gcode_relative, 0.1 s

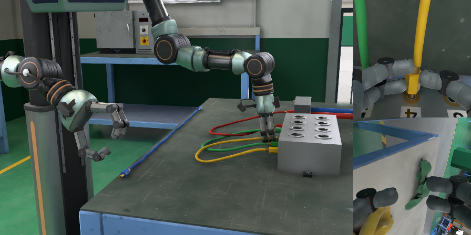R 470 -323 996, 82 8 -57, 53 28 80, 29, tips 0 -23 129, 12 22 131, -12 23 131. L 552 258 865, 15 5 -99, -35 93 -1, 6, tips 0 15 130, 12 -4 133, -12 -13 131. Base. Camera 1047 -905 1256, -57 78 -24, 81 58 -2

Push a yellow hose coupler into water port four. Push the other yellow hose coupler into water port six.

T1 G91 G1 X-0.3 Y0.0 Z0.2 A0.0 B0.0 C0.0 S29.4
T2 G91 G1 X3.6 Y1.1 Z0.0 A0.0 B0.0 C0.0 S0.0
